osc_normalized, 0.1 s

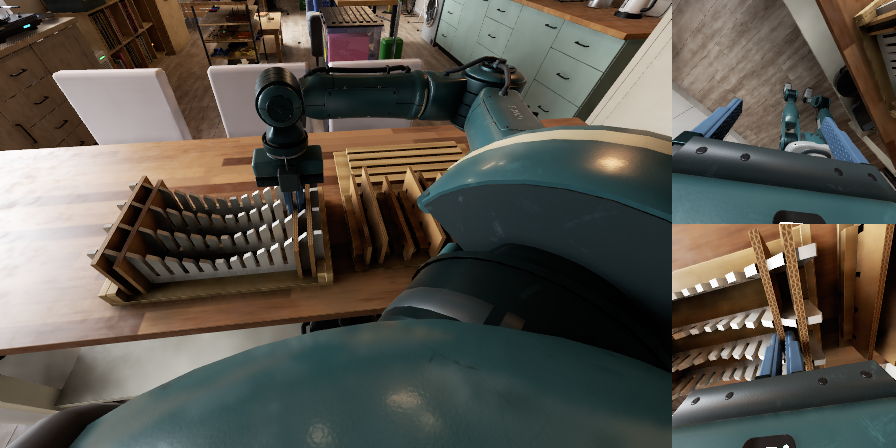R 396 -262 102, 1 0 -100, -63 -77 -1, 7. L 318 243 294, 0 0 -100, 0 -100 0, 110. Base. Head -46 49. Camera 84 -56 467, 46 -47 -75, -72 -70 0

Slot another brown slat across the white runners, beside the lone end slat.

[0.000, 0.000, 0.000, 0.000, 0.000, 0.000, 0.70, 0.000, 0.000, 0.000, 0.000, 0.000, 0.000, -1.00, 0.000, 0.000, 0.000, 0.000, 0.000]
